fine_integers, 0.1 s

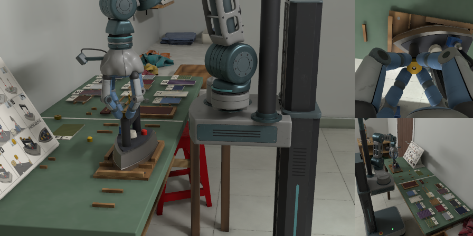R 299 383 155, 0 0 -100, -59 -81 0, 18, tips 0 -18 158, 19 0 157, 0 19 158, -18 0 157. Base. Camera -12 1470 493, 15 -94 -31, -99 -15 -2
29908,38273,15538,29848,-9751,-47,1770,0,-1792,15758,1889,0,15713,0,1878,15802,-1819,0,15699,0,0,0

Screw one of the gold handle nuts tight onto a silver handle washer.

29899,38291,15623,29784,-9952,-43,315,0,-992,15358,790,-100,15213,0,578,15203,-718,-100,15199,3,5,-1
